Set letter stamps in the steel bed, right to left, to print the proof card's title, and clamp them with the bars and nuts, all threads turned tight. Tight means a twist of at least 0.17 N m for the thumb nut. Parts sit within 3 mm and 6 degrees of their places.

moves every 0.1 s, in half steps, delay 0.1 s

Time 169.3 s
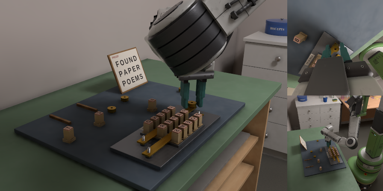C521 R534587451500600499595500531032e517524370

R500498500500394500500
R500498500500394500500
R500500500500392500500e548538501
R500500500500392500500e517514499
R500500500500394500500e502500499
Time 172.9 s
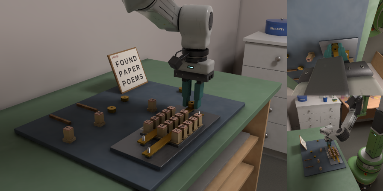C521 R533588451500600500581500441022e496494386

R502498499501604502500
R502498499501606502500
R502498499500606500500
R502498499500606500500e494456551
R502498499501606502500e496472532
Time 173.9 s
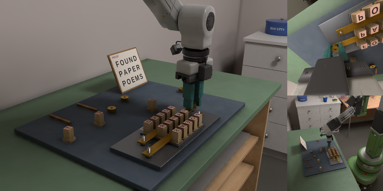C521 R534588451500600500422500438023e491475403

hold
R501500502500502500510
hold
hold
hold
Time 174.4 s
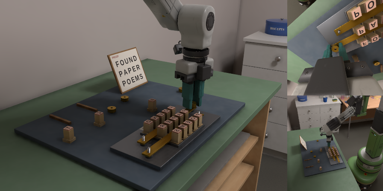C521 R534588451500600500418500443030e491475404

R500496500
R501480497
R500458500500496500500
R498434512500482500500
R499422522500462500500
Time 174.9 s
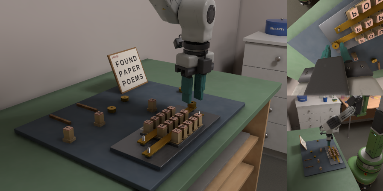C521 R534582452500600500419500441033e491472404

R499440538500430500500
R499470553500404500500
R497496564500390500500
R498508566500386500500e498556531
R497516564500386500500
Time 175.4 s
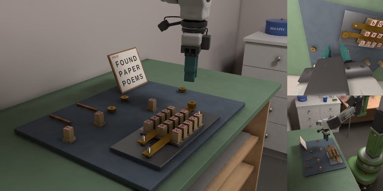C521 R533572464499600500483500401033e491472404

R497520564500386500500
R497522564500386500500e509566535
R497524564500386500500e511562536
R499526564500386500500e514560538
R499528564500388500500e517560539
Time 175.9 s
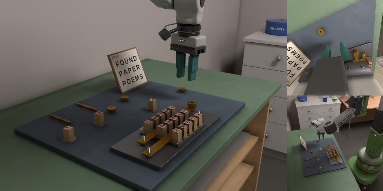C521 R532577481500600499577499436033e493489413

R496530563500390500500e520558537
R497532558503396501500e523558534
R499532542501424502500e519544524
R500528524500454500500e513530516
R498516512500480500500
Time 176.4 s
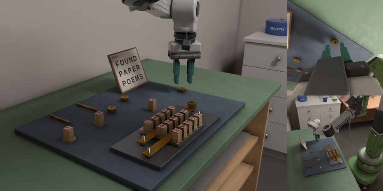C521 R532586495500600499599500516033e498504423

hold
hold
hold
R502510499
R504522498
R504528498
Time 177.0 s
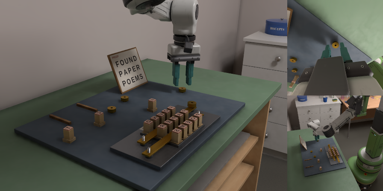C521 R532588496500600499598500521033e499506424

R500526500
R500516500
hold
hold
R500498500500500500467
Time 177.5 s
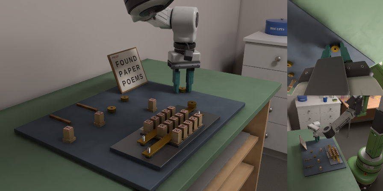C521 R532593496500600499598500521033e500509424

hold
hold
hold
hold
hold
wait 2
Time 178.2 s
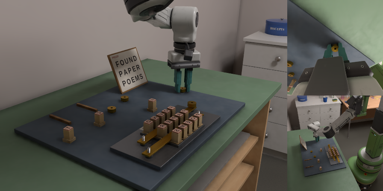C521 R532593496500600499598500521022e500509424

R499498498500498500500
R500484496500496500500
R501468487500486500500
R504460455500454500500e489492450
R506462423500420500500e491504414
R508472403502400499500e503520392
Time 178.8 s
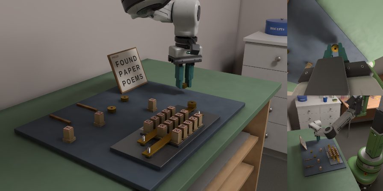C521 R533587489500600499590500544022e499508419

R510482398499392498500e517532382
R509486396499390498500e528536379
R508488397499390498500e540536376
R507490395499390498500e556538373
R509492396497390499500e568536375
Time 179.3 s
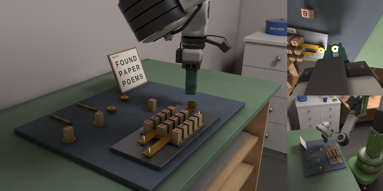C521 R535582462501600501513499599022e504515387

R509496400497394499500e579532379
R508500407500402500500e588526390
R506508432500430500500e571518422
R503516462500460500500
R500512485497482499500
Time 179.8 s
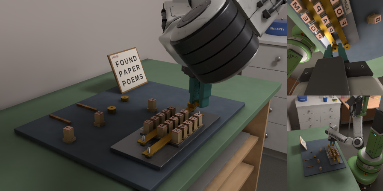C521 R536582440500600501437499578022e524523358

R500504496
hold
hold
R500502500
R499504498
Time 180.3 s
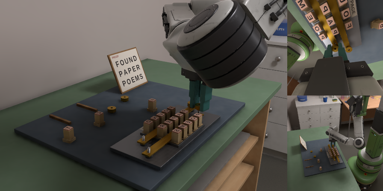C521 R536584439501600500433500574022e527524356

R499506498
R500508500
R501510502
R500510500
R500508500
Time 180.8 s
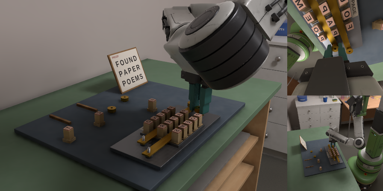C521 R536586439501600500433500575022e527524356

R500506500
hold
hold
R500504500500546500500
R500504500500592500500e438440514
R502504499500612500500
